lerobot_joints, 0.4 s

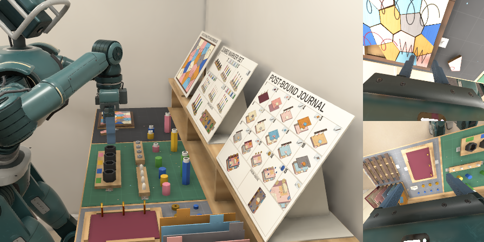R joints 111 81 -83 127 -71 109 -131, 311 -332 290, 1 0 -100, 0 100 0, 110. L joints 94 104 -114 106 -97 71 3, 273 539 41, -1 0 -100, 0 -100 0, 45. Torso joints 390. Base. Camera 325 -1344 652, 16 94 -31, 99 -16 2
{"right_j1.pos": 110.5, "right_j2.pos": 81.1, "right_j3.pos": -82.9, "right_j4.pos": 127.0, "right_j5.pos": -70.8, "right_j6.pos": 109.3, "right_j7.pos": -130.6, "right_grip.pos": 100, "left_j1.pos": 93.7, "left_j2.pos": 104.2, "left_j3.pos": -114.4, "left_j4.pos": 106.0, "left_j5.pos": -97.0, "left_j6.pos": 70.9, "left_j7.pos": 3.1, "left_grip.pos": 41, "t1.pos": 389.8, "forward.pos": 0.0, "left.pos": 0.0, "turn_left.pos": 0.0}

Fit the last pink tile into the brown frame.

{"right_j1.pos": 110.5, "right_j2.pos": 81.1, "right_j3.pos": -82.9, "right_j4.pos": 127.0, "right_j5.pos": -70.8, "right_j6.pos": 109.3, "right_j7.pos": -130.6, "right_grip.pos": 100, "left_j1.pos": 92.6, "left_j2.pos": 103.9, "left_j3.pos": -112.7, "left_j4.pos": 113.9, "left_j5.pos": -99.1, "left_j6.pos": 72.3, "left_j7.pos": 21.9, "left_grip.pos": 41, "t1.pos": 389.8, "forward.pos": 0.0, "left.pos": 0.1, "turn_left.pos": 0.0}
